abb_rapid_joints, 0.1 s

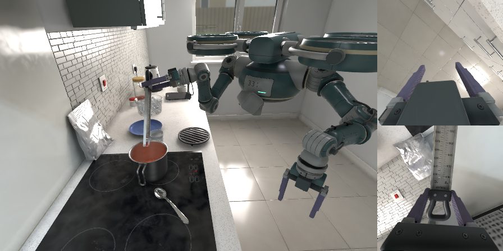R joints 43 2 -12 112 -43 -91 60, 483 -305 341, 73 -65 -22, 64 53 56, 53. L joints 62 47 -60 75 70 -93 23, 397 295 63, 0 0 -100, 0 -100 0, 80. Torso joints 657. Camera 907 330 565, -63 -61 -48, -68 73 -2
T_ROB_R: MoveAbsJ [43.0,2.2,-11.7,112.0,-43.4,-91.2,60.1], vmax, fine, tool0;
T_ROB_R: g_MoveTo 52.7;
T_ROB_L: MoveAbsJ [61.6,47.0,-60.3,75.4,69.7,-92.7,22.9], vmax, fine, tool0;
T_ROB_L: g_MoveTo 80.0;
Set_torso [657.4];

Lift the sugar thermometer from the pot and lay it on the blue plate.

T_ROB_R: MoveAbsJ [43.0,2.2,-11.7,112.0,-43.5,-91.2,60.2], vmax, fine, tool0;
T_ROB_R: g_MoveTo 43.3;
